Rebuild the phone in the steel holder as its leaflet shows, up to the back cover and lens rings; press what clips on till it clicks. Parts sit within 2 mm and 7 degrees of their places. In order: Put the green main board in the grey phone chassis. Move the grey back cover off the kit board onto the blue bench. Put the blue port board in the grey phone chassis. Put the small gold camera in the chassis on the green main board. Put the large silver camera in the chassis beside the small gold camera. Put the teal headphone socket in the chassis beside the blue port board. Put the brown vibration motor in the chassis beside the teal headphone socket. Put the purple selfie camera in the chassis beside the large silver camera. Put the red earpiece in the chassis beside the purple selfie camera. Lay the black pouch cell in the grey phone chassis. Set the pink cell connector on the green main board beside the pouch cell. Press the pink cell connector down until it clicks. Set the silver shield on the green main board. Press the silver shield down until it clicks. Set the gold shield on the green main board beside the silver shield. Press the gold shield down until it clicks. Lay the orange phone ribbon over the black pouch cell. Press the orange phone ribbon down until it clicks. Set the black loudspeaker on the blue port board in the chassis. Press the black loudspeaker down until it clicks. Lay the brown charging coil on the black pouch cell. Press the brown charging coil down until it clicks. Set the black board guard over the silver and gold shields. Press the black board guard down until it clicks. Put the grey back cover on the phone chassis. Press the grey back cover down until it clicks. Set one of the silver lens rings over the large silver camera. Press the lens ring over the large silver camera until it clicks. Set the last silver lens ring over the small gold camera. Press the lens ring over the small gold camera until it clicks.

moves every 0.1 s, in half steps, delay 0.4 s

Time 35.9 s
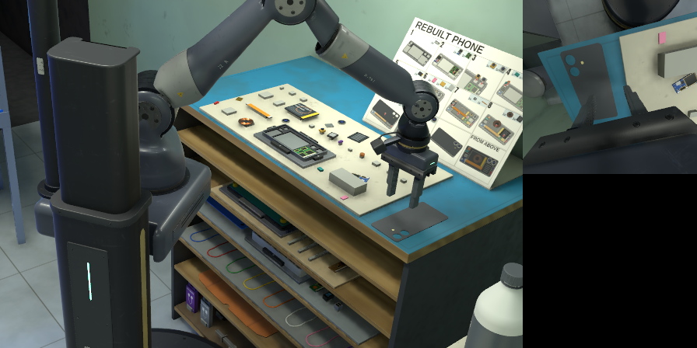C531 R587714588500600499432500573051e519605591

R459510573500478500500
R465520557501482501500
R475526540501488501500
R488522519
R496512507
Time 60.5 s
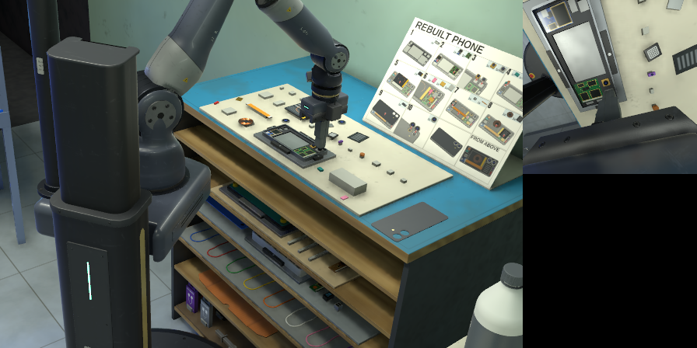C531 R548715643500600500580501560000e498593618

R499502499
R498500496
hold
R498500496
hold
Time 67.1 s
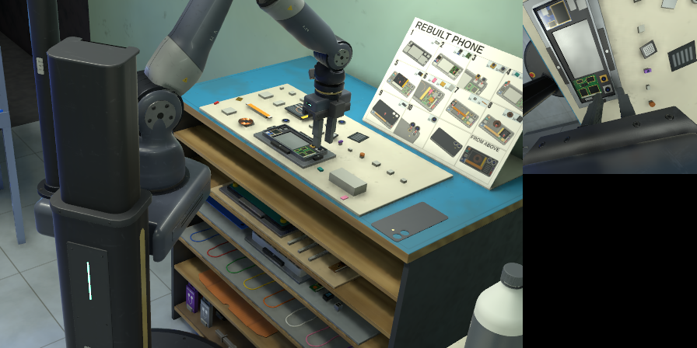C531 R549713642500600499580501560028e498593617

R499500489500502500500
R499500475500506500500
R497502452500510500500
R497506435500512500489
R499510432500512500500
R500510441500512500500
R499508462
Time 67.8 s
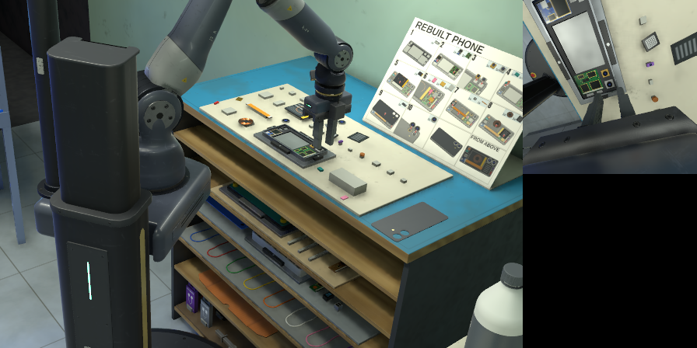C531 R549713638499600499581501558028e498592615

R499504480
R498502493500502500500
R498502496
hold
hold
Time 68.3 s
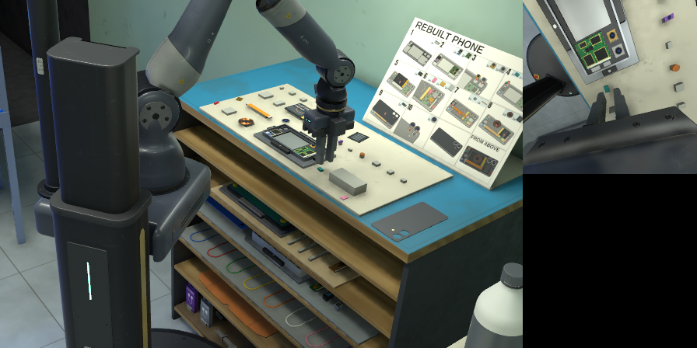C531 R549716624499600500586501551017e499591609

hold
R497506503
R494514503
R493518502
R494518500
R496514502
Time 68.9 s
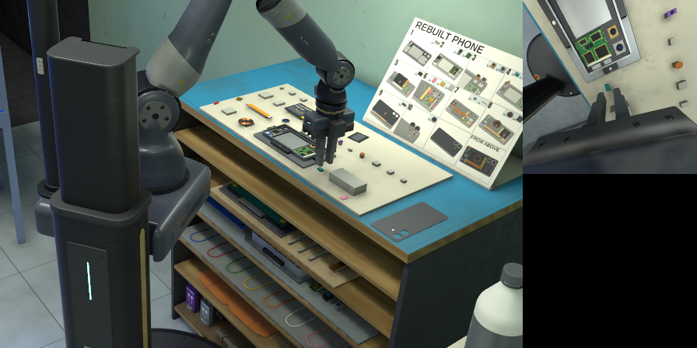C531 R549716623499600500587501550017e499591608

R499508501
hold
hold
R499498499500500500491
hold
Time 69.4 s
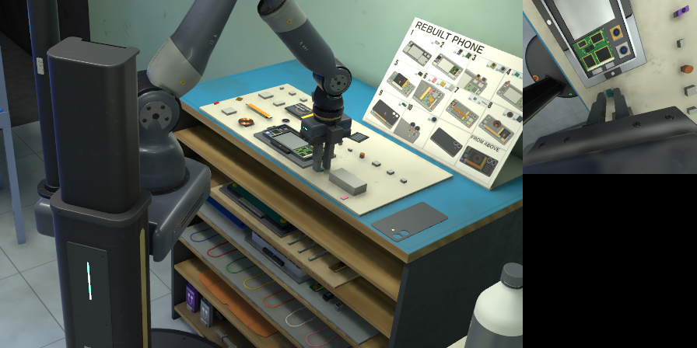C531 R548720624499600500587501550017e501593609

hold
hold
hold
hold
R500494500
R497484503500498500497
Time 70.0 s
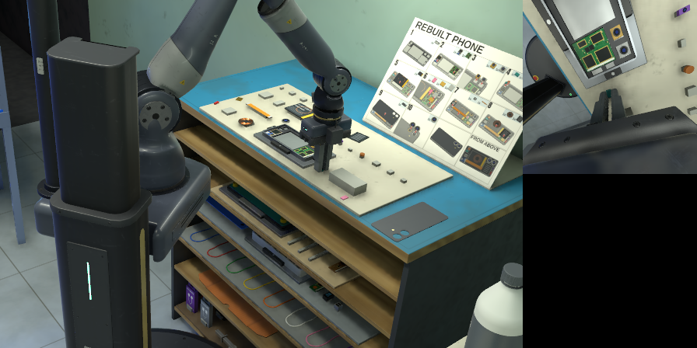C531 R548721624499600500587501550009e501593609

R488470522
R478460542500498500500
R465462566500494500500
R458470583500492500500
R452482592500492500500
R451492593500494500500
R451500593501494501500
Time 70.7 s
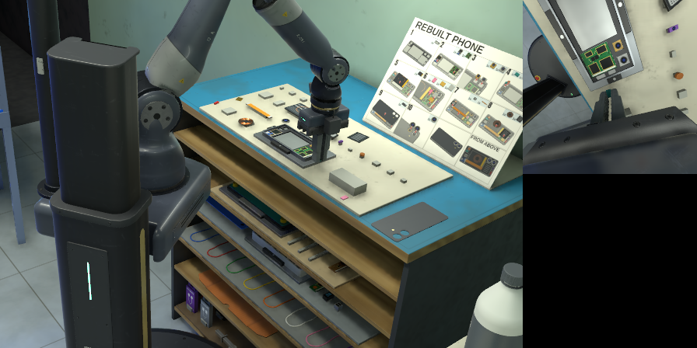C531 R545715629499600500586501551008e496590610

R455506589503492500500
R459516581503492500500
R464524570500494500500
R478522542
R491514519
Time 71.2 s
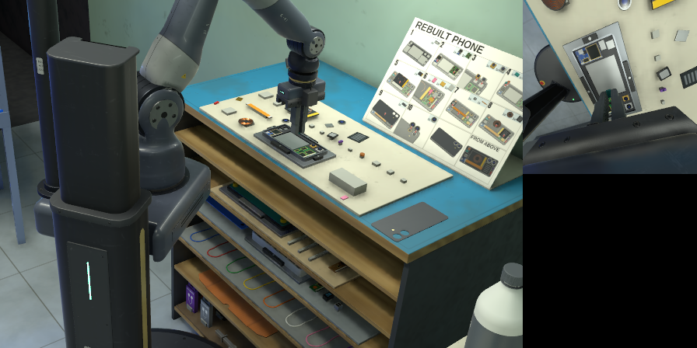C531 R533711653499600499582501557008e488589620

R499508504
R499504501
hold
hold
hold
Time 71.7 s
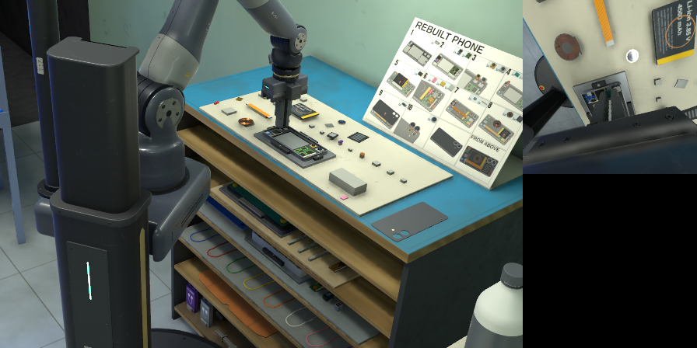C531 R526716668500600499580501560008e488592629

hold
hold
R501498496
hold
hold
R500500500
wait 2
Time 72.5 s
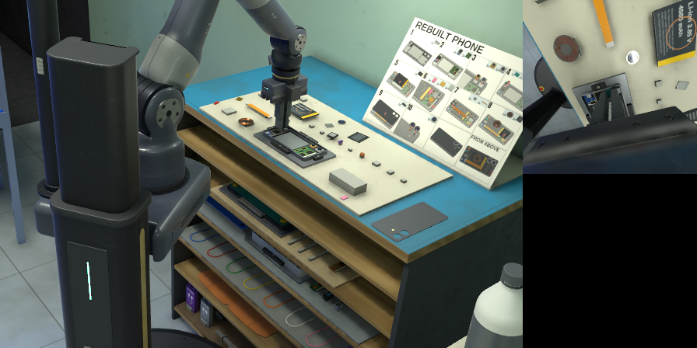C531 R526716668500600499580501560008e488592630

R499502499
R499504499
hold
R500500500501498501509
hold
R501500499500500500500
hold
